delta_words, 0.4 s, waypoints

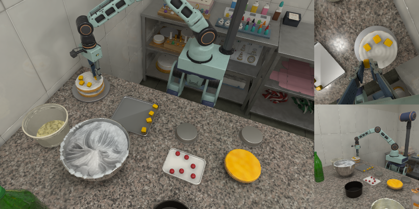R -290 789 869, 1 100 0, -77 1 64, 19. Base. Camera 1784, 3 76 65, 100 -3 0

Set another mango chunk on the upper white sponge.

R left 12 down 28 away 4 tipaway 0 close 2 B500500500
